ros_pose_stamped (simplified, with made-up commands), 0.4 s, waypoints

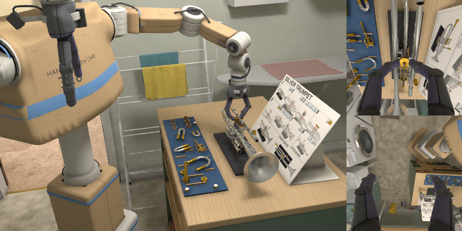R 297 -258 569, 0 0 -100, -57 82 0, 126, tips 0 -74 146, 0 74 147. L 417 493 156, -1 1 -100, 79 62 0, 17, tips 0 18 145, 0 -16 146. Base. Camera 728 -716 784, -40 80 -44, 91 42 -6
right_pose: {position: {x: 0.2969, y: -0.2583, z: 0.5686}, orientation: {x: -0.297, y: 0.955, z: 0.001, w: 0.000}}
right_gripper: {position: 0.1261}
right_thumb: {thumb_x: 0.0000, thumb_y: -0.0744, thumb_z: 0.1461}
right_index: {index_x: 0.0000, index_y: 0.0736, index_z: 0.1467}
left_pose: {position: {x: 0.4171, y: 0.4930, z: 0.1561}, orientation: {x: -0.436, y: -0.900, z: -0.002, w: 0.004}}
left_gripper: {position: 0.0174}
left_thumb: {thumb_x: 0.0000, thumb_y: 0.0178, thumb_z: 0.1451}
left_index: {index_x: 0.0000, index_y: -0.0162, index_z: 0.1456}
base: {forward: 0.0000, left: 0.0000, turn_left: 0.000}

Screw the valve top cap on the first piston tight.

right_pose: {position: {x: 0.2970, y: -0.2584, z: 0.5686}, orientation: {x: -0.297, y: 0.955, z: 0.002, w: 0.000}}
left_pose: {position: {x: 0.4175, y: 0.4927, z: 0.1571}, orientation: {x: -0.757, y: -0.654, z: -0.004, w: 0.003}}
left_gripper: {position: 0.0021}
left_thumb: {thumb_x: 0.0000, thumb_y: 0.0071, thumb_z: 0.1416}
left_index: {index_x: 0.0000, index_y: -0.0008, index_z: 0.1398}
base: {forward: 0.0001, left: -0.0001, turn_left: 0.000}
